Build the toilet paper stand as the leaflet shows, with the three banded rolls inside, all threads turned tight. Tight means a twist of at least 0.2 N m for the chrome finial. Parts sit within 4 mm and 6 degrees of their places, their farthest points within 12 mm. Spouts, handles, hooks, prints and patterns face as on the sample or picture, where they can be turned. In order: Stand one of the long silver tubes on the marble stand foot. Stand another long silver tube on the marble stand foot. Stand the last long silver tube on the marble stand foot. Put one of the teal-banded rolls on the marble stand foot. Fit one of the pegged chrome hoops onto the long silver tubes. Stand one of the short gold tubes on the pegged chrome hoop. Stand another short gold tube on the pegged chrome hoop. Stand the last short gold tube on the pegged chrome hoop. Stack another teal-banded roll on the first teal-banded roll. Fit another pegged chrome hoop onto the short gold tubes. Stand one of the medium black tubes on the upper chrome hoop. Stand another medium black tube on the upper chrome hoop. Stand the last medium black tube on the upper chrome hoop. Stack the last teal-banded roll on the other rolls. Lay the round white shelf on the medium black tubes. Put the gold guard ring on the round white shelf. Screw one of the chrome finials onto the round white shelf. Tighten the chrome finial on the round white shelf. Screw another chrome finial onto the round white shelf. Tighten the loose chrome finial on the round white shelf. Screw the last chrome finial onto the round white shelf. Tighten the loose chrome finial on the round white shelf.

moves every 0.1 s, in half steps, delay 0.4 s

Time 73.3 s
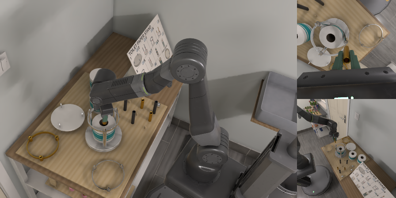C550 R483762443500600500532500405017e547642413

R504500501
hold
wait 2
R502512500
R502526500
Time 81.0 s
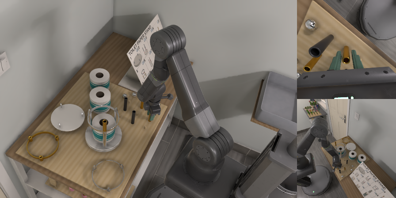C550 R540818490500600500532500405027e538670466

R502464499
R500444498
R500426498
R501410496
R499400496
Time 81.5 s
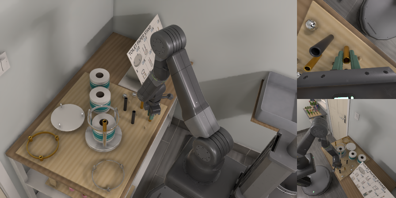C550 R540817490500600500532500405017e539669466

R491396496
R479398493
R464406487
R446416483
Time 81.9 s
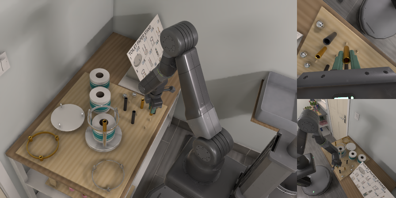C550 R540801490500600500532500405017e547657456

R429430477
R418446474
R410464472500500502500
R404476471
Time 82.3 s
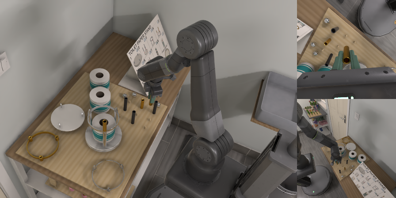C550 R535779489500600500532500405017e557645440

R402486470
R400490470
R400490470
R403490468
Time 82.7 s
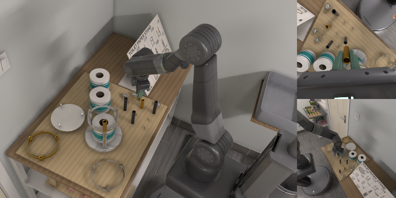C550 R518767483500600500532500405017e556642432

R403490468
R405492469
R408492472
R418492474
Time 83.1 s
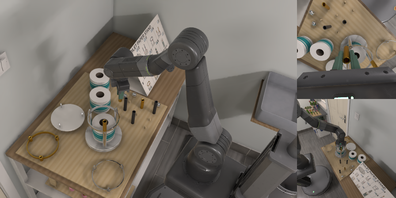C550 R495765477500600500532500405017e547645429

R439492481
R462494487
R483496494
R496498499
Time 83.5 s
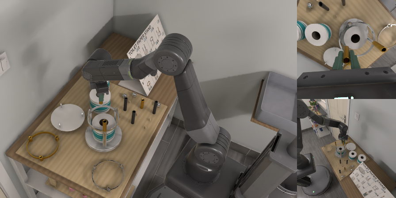C550 R474763470500600500532500405017e536651427

hold
hold
hold
hold
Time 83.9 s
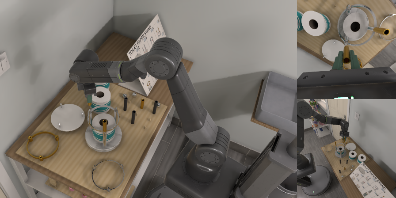C550 R464762467500600500532500405017e531654426

hold
R504498501
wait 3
R502512499
R502526500
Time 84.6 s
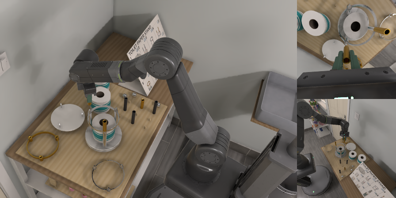C550 R464762468500600500532500405017e531654426

R500540500
R500546500
R502540499
R502528499
R502522499
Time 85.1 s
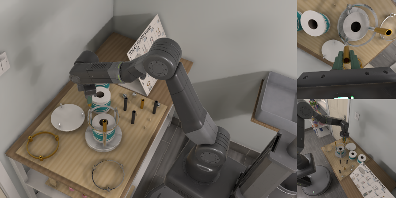C550 R464765468500600500532500405017e530655426

R502520500
R504526501
R504528501
R504520499
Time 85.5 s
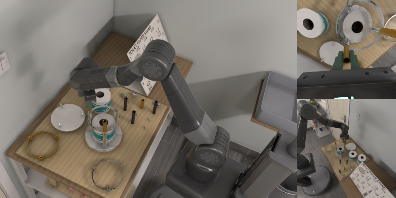C550 R464774468500600500532500405017e526658428

hold
R504504499
R504498499
R504496499
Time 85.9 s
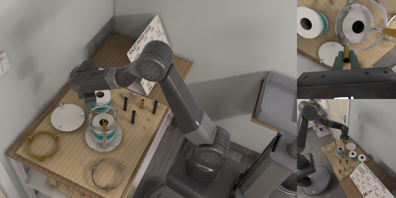C550 R464777468499600500532500405017e524660428

hold
hold
R504496499500500500519
hold
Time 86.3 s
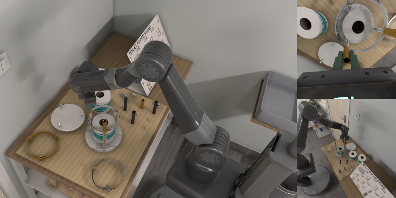C550 R464777468500600500532500405017e524660428

hold
hold
R502496500
hold
R502490500
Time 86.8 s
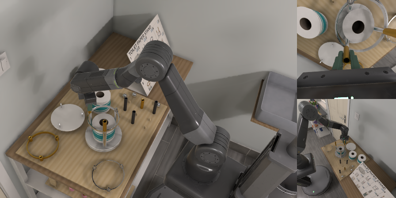C550 R464777468499600500532501405017e524659428

R502474500
R502452499
R502430499
R513428507
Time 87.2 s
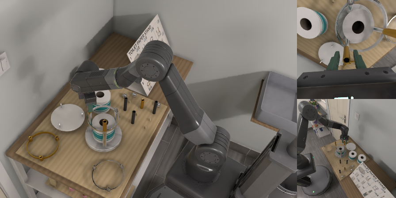C550 R464777468500600500532500405036e524659428

R530448520
R552484533
R569518545
R578538552
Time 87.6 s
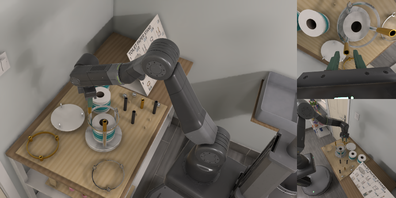C550 R464767468500600500532500405036e529655427

R582546553
R584546553
R584546553
R584546553500500498503
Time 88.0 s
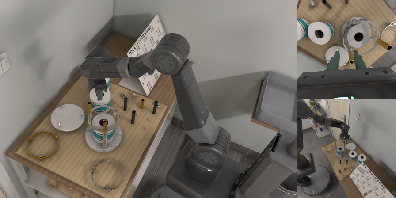C550 R476764476499600500532500405036e536651429

R581548555
R581548555
R584546553
R584544553
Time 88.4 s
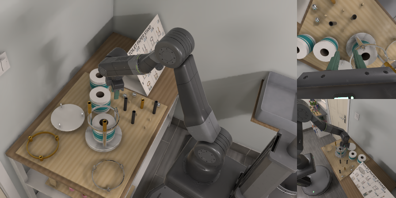C550 R492773486499600500532500405036e540652437

R582546553
R575550549
R566558541
R547556528
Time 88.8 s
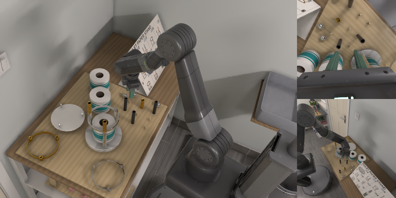C550 R510784499500600500532500405039e542655448

R523546514
R507528504
R502512499
hold
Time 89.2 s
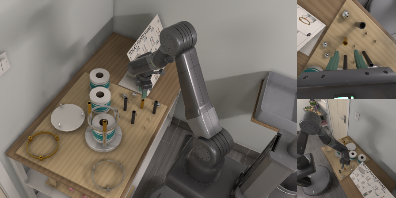C550 R528798510500600499532499405039e545661460

hold
hold
hold
hold
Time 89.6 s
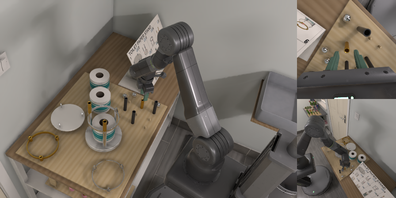C550 R530803512500600500532500405039e544665466

R499498496
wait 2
R500498498
hold
R500500498
R499516498
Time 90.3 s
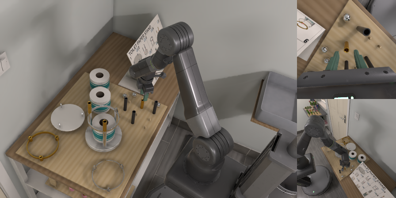C550 R529803511500600500532500405039e544665465

R497534497
R499550498
R500558498
R500548498
R500532498
R500516498
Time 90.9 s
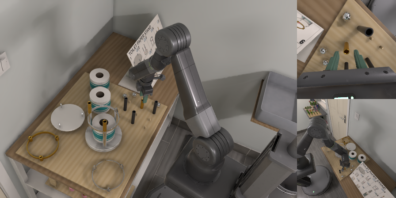C550 R529807511500600500532500405039e542668467

hold
hold
R500498498500500500461
hold
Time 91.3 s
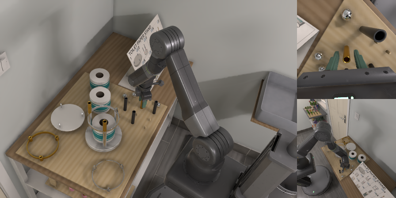C550 R529817511500600500532500405039e538675472

hold
hold
hold
hold
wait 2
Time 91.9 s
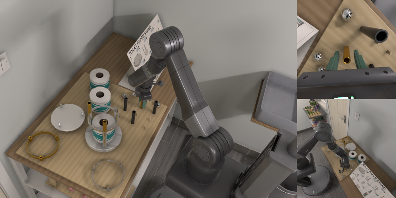C550 R529818511500600500532500405039e538676472

R500482498
R500464498
R501444496
R499428494
R493412488
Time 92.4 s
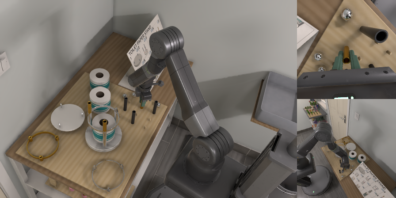C550 R529818511500600500532500405017e538676472

R486404480
R475406467500500500500
R465412457
R455422448
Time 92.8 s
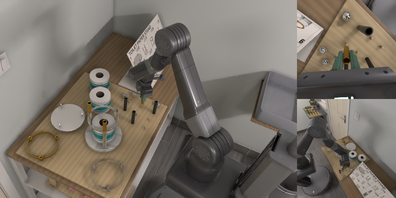C550 R528804511500600500532500405017e542667467

R449434440
R444444433
R441450428
R439452428
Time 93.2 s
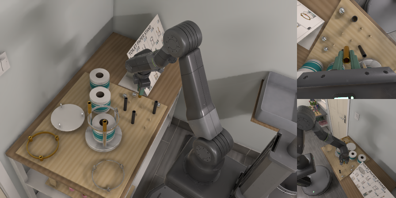C550 R522784503500600500532500405017e547655453

R441454430
R444456433
R449460438
R462470454
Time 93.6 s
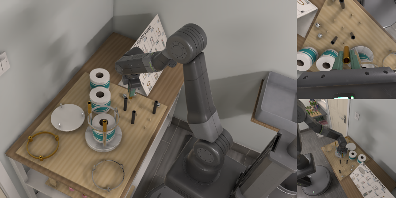C550 R509772489500600500532500405017e548648439

R476480470
R491490486
R499496496
hold
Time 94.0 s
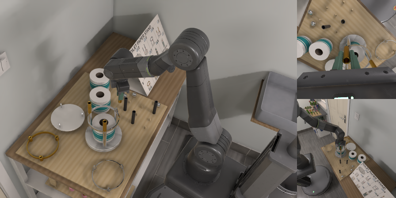C550 R497763475500600500532500405017e549644428

hold
hold
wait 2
R504500501
hold
